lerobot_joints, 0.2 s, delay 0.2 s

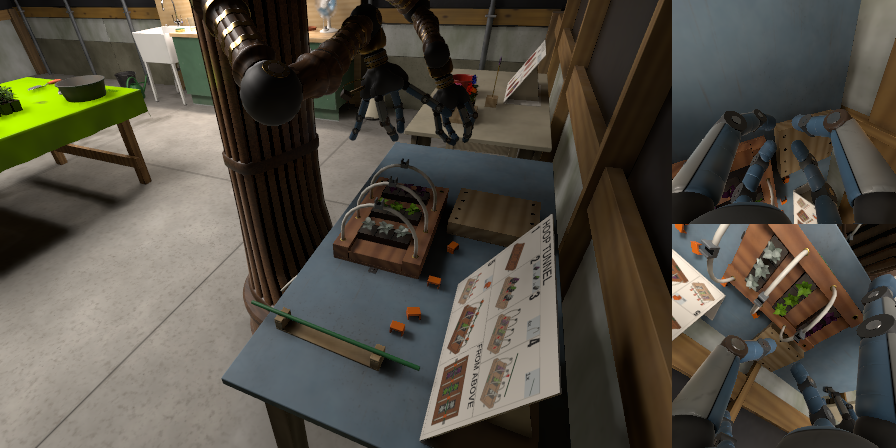R joints 24 66 -101 138 46 -100 -2, 431 58 1113, 31 13 -94, -37 93 1, 38, tips 0 -29 182, 138 0 164, 0 28 181, -144 0 160. L joints 100 71 -129 138 26 -70 -63, 450 402 988, 40 9 -91, 41 87 27, 39, tips 0 29 179, 29 0 179, 0 -29 179, -29 0 179. Torso joints 530. Base. Camera 1027 -750 1510, -59 55 -58, 70 71 -4
{"right_j1.pos": 24.3, "right_j2.pos": 66.3, "right_j3.pos": -100.8, "right_j4.pos": 137.7, "right_j5.pos": 45.9, "right_j6.pos": -100.0, "right_j7.pos": -1.6, "right_grip.pos": 19, "right_thumb_x.pos": 0.0, "right_thumb_y.pos": -29.1, "right_thumb_z.pos": 181.8, "right_index_x.pos": 138.2, "right_index_y.pos": 0.0, "right_index_z.pos": 164.3, "right_middle_x.pos": 0.3, "right_middle_y.pos": 28.0, "right_middle_z.pos": 181.3, "right_ring_x.pos": -143.5, "right_ring_y.pos": 0.0, "right_ring_z.pos": 159.9, "left_j1.pos": 99.7, "left_j2.pos": 71.3, "left_j3.pos": -128.9, "left_j4.pos": 138.0, "left_j5.pos": 25.5, "left_j6.pos": -69.9, "left_j7.pos": -63.2, "left_grip.pos": 20, "left_thumb_x.pos": 0.0, "left_thumb_y.pos": 29.2, "left_thumb_z.pos": 178.9, "left_index_x.pos": 28.8, "left_index_y.pos": -0.4, "left_index_z.pos": 179.3, "left_middle_x.pos": -0.1, "left_middle_y.pos": -29.2, "left_middle_z.pos": 179.0, "left_ring_x.pos": -29.1, "left_ring_y.pos": -0.1, "left_ring_z.pos": 178.8, "t1.pos": 530.1, "forward.pos": 0.0, "left.pos": 0.0, "turn_left.pos": 0.0}

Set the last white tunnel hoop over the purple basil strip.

{"right_j1.pos": 24.3, "right_j2.pos": 66.3, "right_j3.pos": -100.8, "right_j4.pos": 137.6, "right_j5.pos": 45.8, "right_j6.pos": -100.0, "right_j7.pos": -1.6, "right_grip.pos": 100, "right_thumb_x.pos": 0.0, "right_thumb_y.pos": -109.5, "right_thumb_z.pos": 178.6, "right_index_x.pos": 113.9, "right_index_y.pos": 0.0, "right_index_z.pos": 177.3, "right_middle_x.pos": 0.4, "right_middle_y.pos": 110.2, "right_middle_z.pos": 178.6, "right_ring_x.pos": -110.3, "right_ring_y.pos": 0.0, "right_ring_z.pos": 178.5, "left_j1.pos": 99.7, "left_j2.pos": 71.3, "left_j3.pos": -128.9, "left_j4.pos": 137.9, "left_j5.pos": 25.5, "left_j6.pos": -69.9, "left_j7.pos": -63.2, "left_grip.pos": 20, "left_thumb_x.pos": 0.0, "left_thumb_y.pos": 28.8, "left_thumb_z.pos": 178.8, "left_index_x.pos": 28.9, "left_index_y.pos": -0.4, "left_index_z.pos": 179.2, "left_middle_x.pos": 0.0, "left_middle_y.pos": -29.0, "left_middle_z.pos": 178.9, "left_ring_x.pos": -29.7, "left_ring_y.pos": -0.1, "left_ring_z.pos": 178.8, "t1.pos": 530.1, "forward.pos": -0.1, "left.pos": -0.1, "turn_left.pos": 0.0}
